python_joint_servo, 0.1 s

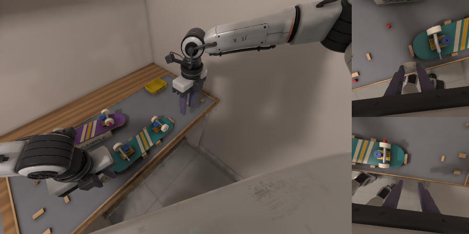R joints 108 34 -116 97 -77 73 -153, 480 -168 947, 0 0 -100, 51 -86 0, 44. L joints 93 47 -112 138 72 -79 115, 305 180 880, 8 5 -100, 37 -93 -2, 35. Torso joints 389. Base. Camera 142 -21 1351, 59 -17 -79, -28 -96 0
right.servo_j([1.881, 0.601, -2.019, 1.690, -1.342, 1.277, -2.674])
right.gripper.move(0.044)
left.servo_j([1.620, 0.824, -1.948, 2.406, 1.253, -1.375, 2.001])
left.gripper.move(0.035)
torso.move(0.389)
base.move(0.000, 0.000, 0.000)

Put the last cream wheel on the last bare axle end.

right.servo_j([1.882, 0.603, -2.019, 1.692, -1.342, 1.276, -2.673])
left.servo_j([1.576, 0.514, -1.935, 2.406, 1.096, -1.561, 2.400])
left.gripper.move(0.025)
